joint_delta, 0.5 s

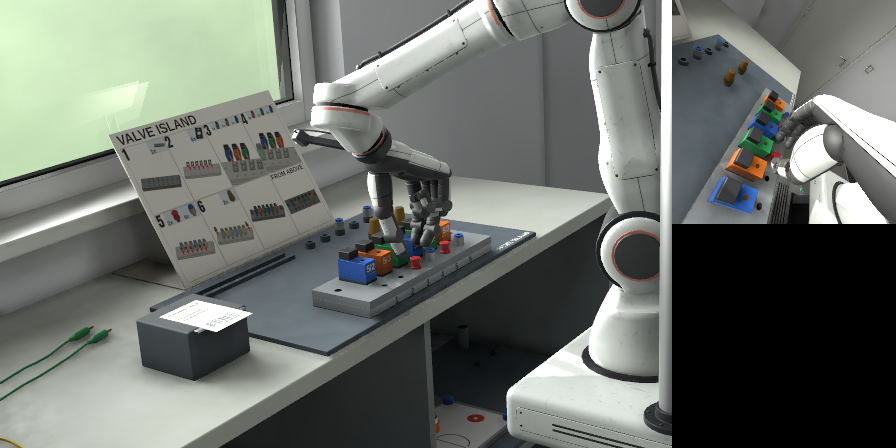R joints -20 2 116 -67 103 91, 461 2 85, -6 -5 -100, -7 -100 5, 31, tips 21 41 176, 34 96 178, 9 91 178, -14 58 91, -30 54 82. Torso joints 403. Base. Camera -564 1422 656, 61 -74 -29, -78 -62 -8

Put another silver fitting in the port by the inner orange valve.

R584518421498388349498t500500500i500495500m500500500r500500503l500501502 B500500500
